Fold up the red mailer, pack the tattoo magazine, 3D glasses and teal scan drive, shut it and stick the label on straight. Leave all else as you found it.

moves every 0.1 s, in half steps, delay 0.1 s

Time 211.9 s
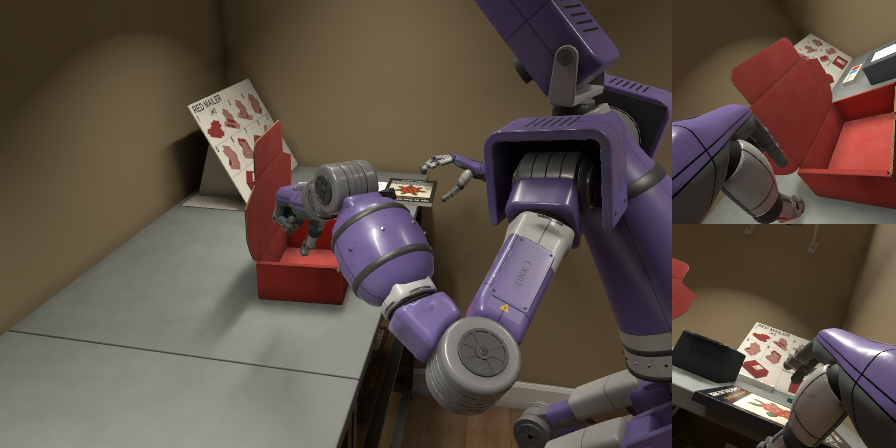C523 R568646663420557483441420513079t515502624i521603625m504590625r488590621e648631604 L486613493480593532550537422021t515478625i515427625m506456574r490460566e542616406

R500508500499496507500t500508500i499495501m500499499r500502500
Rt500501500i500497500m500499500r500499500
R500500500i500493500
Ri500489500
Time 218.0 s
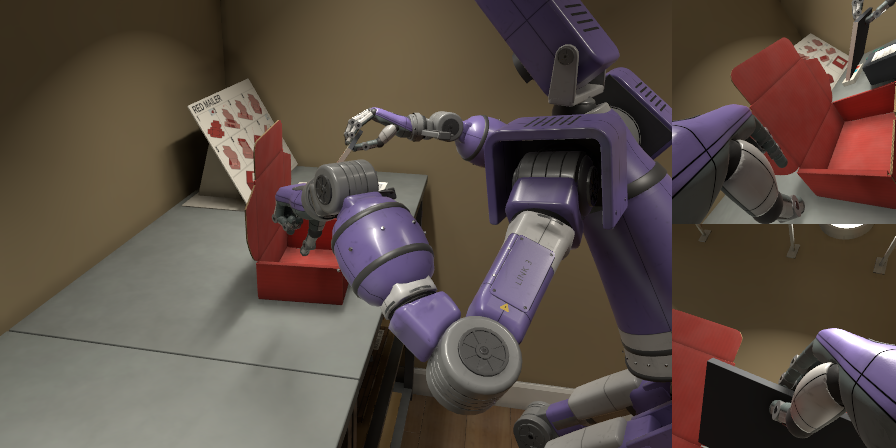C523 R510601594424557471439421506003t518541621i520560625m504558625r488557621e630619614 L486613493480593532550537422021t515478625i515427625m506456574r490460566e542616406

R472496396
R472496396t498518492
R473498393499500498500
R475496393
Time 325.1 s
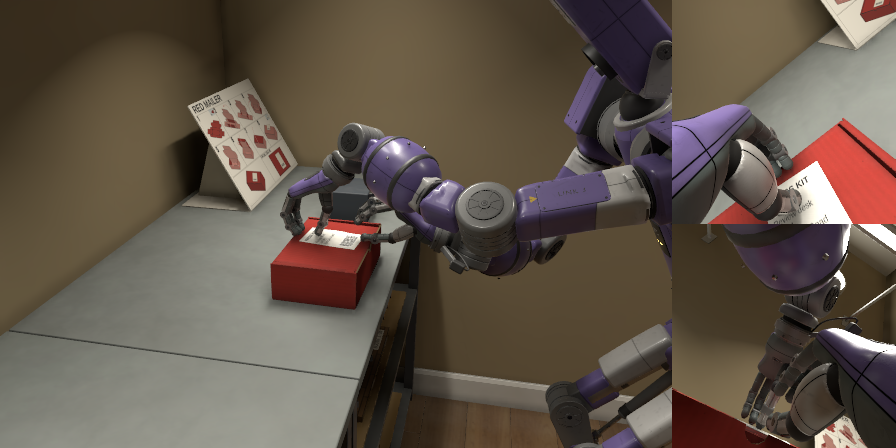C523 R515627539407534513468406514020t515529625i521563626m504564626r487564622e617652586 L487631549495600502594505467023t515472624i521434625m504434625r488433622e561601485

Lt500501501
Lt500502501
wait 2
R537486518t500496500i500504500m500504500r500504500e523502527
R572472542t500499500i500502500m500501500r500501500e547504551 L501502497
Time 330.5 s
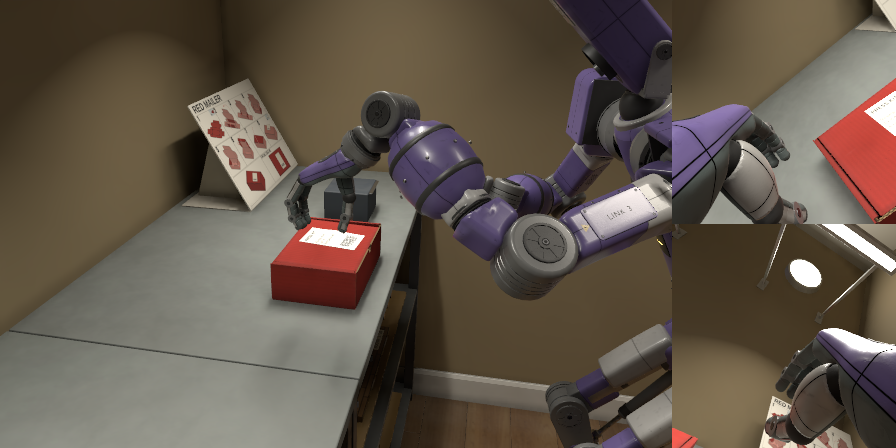C523 R537614578407534513468406514029t515525625i521569626m504570626r487570622e639639623 L496607497496600502594505467050t515486625i521421625m504421625r488420622e568598443

done
